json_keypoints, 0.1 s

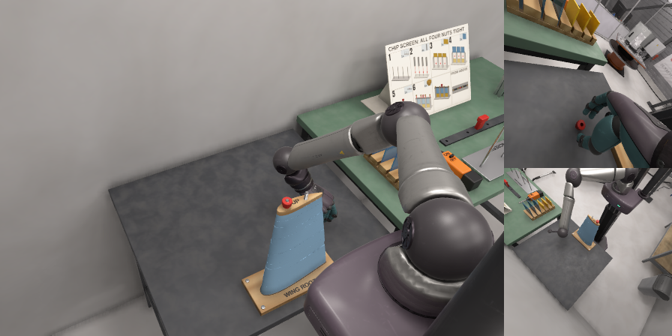R 486 -168 44, 1 0 -100, -71 -71 0, 37, tips 15 21 124, 24 73 126, 6 73 125, -10 40 66, -22 39 60. Base. Camera -103 432 1041, 60 -37 -71, -48 -88 4
{"arm": {"points": [485.4, -168.5, 163.5, 506.1, -148.3, 43.6, 466.0, -188.7, 43.4], "thumb": [15.1, 21.0, 124.1], "index": [23.8, 72.9, 125.6], "middle": [6.1, 72.9, 125.3], "ring": [-9.9, 40.3, 66.2], "little": [-21.5, 38.8, 59.8]}, "base": [0.0, 0.0, 0.000]}

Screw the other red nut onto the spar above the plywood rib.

{"arm": {"points": [483.1, -169.2, 152.9, 502.9, -149.8, 33.0, 464.5, -188.4, 32.8], "thumb": [15.1, 24.0, 124.1], "index": [23.8, 70.9, 125.6], "middle": [6.1, 72.4, 125.2], "ring": [-9.8, 40.5, 65.6], "little": [-21.3, 38.8, 59.9]}}
